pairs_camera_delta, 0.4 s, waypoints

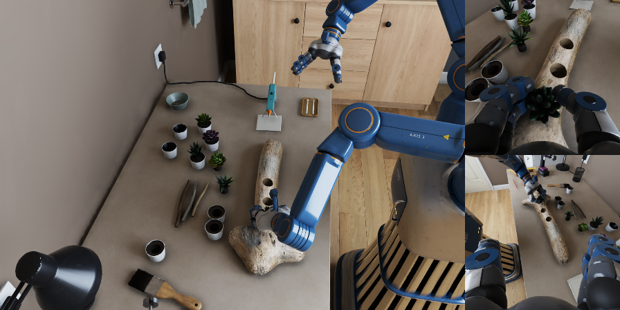R 273 -266 1254, -36 93 -9, -87 -30 38, 115, tips 0 -72 116, 15 70 117, -15 70 117. L 100 172 1157, -25 -9 96, 95 -22 22, 24, tips 0 25 116, 17 -19 116, -10 -25 118. Camera 1027, -5 -72 -69

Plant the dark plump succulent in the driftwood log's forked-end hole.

R: position x=-1 y=+0 z=+0 rotation rx=+0.0 ry=+0.0 rz=+0.0 | L: position x=+0 y=+3 z=+4 rotation rx=-0.2 ry=+0.7 rz=-0.4 grip=+3 thumb thumb_x=+0 thumb_y=+1 thumb_z=+0 index index_x=+0 index_y=-1 index_z=+0 middle middle_x=+0 middle_y=-1 middle_z=+0
